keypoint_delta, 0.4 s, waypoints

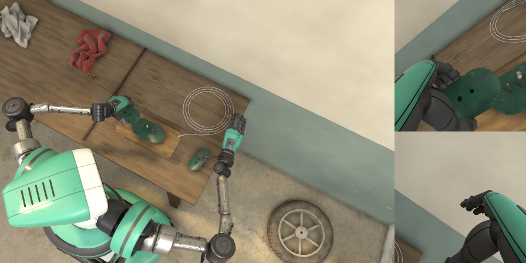R 199 1554 595, 24 64 73, 20 -77 61, 96, tips 15 -12 123, 21 105 124, 5 107 125, -13 106 122, -28 104 102. L -275 1577 663, 6 100 -3, -47 0 -88, 65, tips 16 -6 124, 21 -87 125, 4 -85 125, -13 -88 122, -28 -85 109. Base. Camera 1776, 3 94 34, 100 -3 0

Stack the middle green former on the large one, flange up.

R501500500500497503499504497t500500500i500500500m500500500r500500500l501500500 L601507450497499517484500491t500484499i500507500m500504500r500502500l500501500 B500500500
